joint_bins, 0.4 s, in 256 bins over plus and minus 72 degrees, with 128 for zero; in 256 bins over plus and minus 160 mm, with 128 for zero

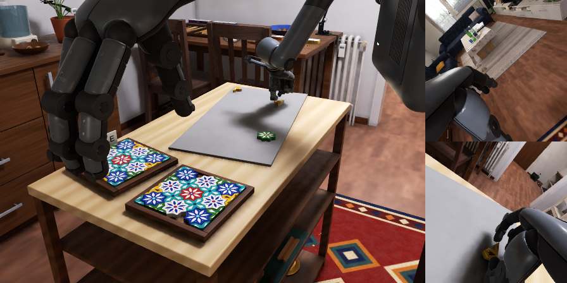R joints 62 100 -119 107 60 -61 156, 309 -632 810, 0 0 -100, -49 -87 0, 14, tips 18 25 108, 26 68 109, 6 44 75, -13 40 66. L joints 67 124 -56 119 -98 84 -102, 428 443 1162, 0 1 -100, -49 -87 0, 96, tips 17 13 122, 29 -106 123, 6 -107 125, -18 -107 121. Torso joints 682. Base. Camera 315 716 1285, 16 -89 -44, -99 -17 -1

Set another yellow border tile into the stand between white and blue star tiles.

127 128 128 127 128 129 128 37 128 128 128 128 128 128 128 128 128 128 128 128 128 128 128 128 128 128 128 255 128 128 128 128 128 128 128 128 128 128 128 128 128 128 128 128
